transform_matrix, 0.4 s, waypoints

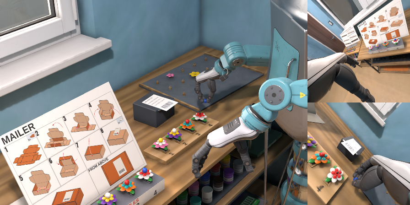R 292 -307 86, 0 0 -100, 76 -65 0, 6, tips 15 35 124, 24 55 125, 6 57 125. L 408 387 293, 0 1 -100, -99 12 0, 96, tips 15 12 123, 21 -106 124, 4 -106 125. Base. Camera 654 1257 971, -9 -87 -49, -99 13 -4
right matrix: 0.654 0.756 -0.001 0.292 0.756 -0.654 -0.004 -0.307 -0.004 0.002 -1.000 0.086; gripper: 0.006; thumb: 0.015 0.035 0.124; index: 0.024 0.055 0.125; middle: 0.006 0.057 0.125
left matrix: -0.118 -0.993 0.001 0.408 -0.993 0.118 0.006 0.387 -0.006 -0.001 -1.000 0.293; gripper: 0.096; thumb: 0.015 0.012 0.123; index: 0.021 -0.106 0.124; middle: 0.004 -0.106 0.125
base: 0.000 0.000 0.000

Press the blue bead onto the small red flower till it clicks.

right matrix: 0.645 0.764 -0.002 0.311 0.764 -0.645 -0.003 -0.271 -0.003 0.001 -1.000 0.082; gripper: 0.000; thumb: 0.015 0.041 0.122; index: 0.023 0.052 0.125; middle: 0.006 0.054 0.124
left matrix: -0.118 -0.993 0.001 0.408 -0.993 0.118 0.005 0.387 -0.005 -0.001 -1.000 0.293
